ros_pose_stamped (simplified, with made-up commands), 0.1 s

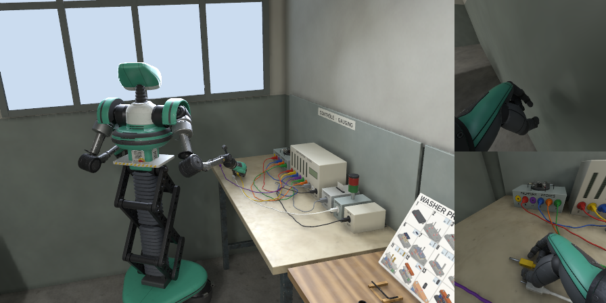R 329 -427 15, 50 31 -81, 53 -85 0, 14, tips 15 26 124, 15 67 125, 7 43 74, -10 40 66, -22 39 60. L 281 364 100, 57 15 -81, 27 -96 2, 13, tips 15 -27 125, 15 -66 125, 6 -43 74, -10 -40 66, -22 -39 60. Base. Camera -1747 -1132 850, 89 33 -30, 33 -94 -5
right_pose: {position: {x: 0.3291, y: -0.4274, z: 0.0149}, orientation: {x: -0.915, y: -0.262, z: -0.295, w: 0.084}}
right_gripper: {position: 0.0136}
right_thumb: {thumb_x: 0.0150, thumb_y: 0.0264, thumb_z: 0.1243}
right_index: {index_x: 0.0150, index_y: 0.0669, index_z: 0.1254}
right_middle: {middle_x: 0.0065, middle_y: 0.0431, middle_z: 0.0740}
right_ring: {ring_x: -0.0100, ring_y: 0.0400, ring_z: 0.0661}
right_little: {little_x: -0.0216, little_y: 0.0388, little_z: 0.0596}
left_pose: {position: {x: 0.2815, y: 0.3645, z: 0.0999}, orientation: {x: -0.941, y: -0.132, z: -0.310, w: 0.034}}
left_gripper: {position: 0.0127}
left_thumb: {thumb_x: 0.0148, thumb_y: -0.0273, thumb_z: 0.1248}
left_index: {index_x: 0.0151, index_y: -0.0665, index_z: 0.1254}
left_middle: {middle_x: 0.0065, middle_y: -0.0434, middle_z: 0.0740}
left_ring: {ring_x: -0.0100, ring_y: -0.0404, ring_z: 0.0657}
left_little: {little_x: -0.0216, little_y: -0.0392, little_z: 0.0596}
base: {forward: 0.0000, left: 0.0000, turn_left: 0.000}

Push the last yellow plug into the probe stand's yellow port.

right_pose: {position: {x: 0.3285, y: -0.4276, z: 0.0147}, orientation: {x: -0.915, y: -0.261, z: -0.294, w: 0.084}}
right_gripper: {position: 0.0107}
right_thumb: {thumb_x: 0.0150, thumb_y: 0.0294, thumb_z: 0.1243}
right_index: {index_x: 0.0150, index_y: 0.0639, index_z: 0.1254}
right_middle: {middle_x: 0.0065, middle_y: 0.0433, middle_z: 0.0742}
right_ring: {ring_x: -0.0101, ring_y: 0.0401, ring_z: 0.0654}
right_little: {little_x: -0.0213, little_y: 0.0389, little_z: 0.0601}
left_pose: {position: {x: 0.2816, y: 0.3644, z: 0.0999}, orientation: {x: -0.941, y: -0.132, z: -0.310, w: 0.034}}
left_thumb: {thumb_x: 0.0150, thumb_y: -0.0273, thumb_z: 0.1243}
left_index: {index_x: 0.0150, index_y: -0.0664, index_z: 0.1254}
left_middle: {middle_x: 0.0064, middle_y: -0.0434, middle_z: 0.0741}
left_ring: {ring_x: -0.0100, ring_y: -0.0404, ring_z: 0.0654}
left_little: {little_x: -0.0213, little_y: -0.0392, little_z: 0.0593}
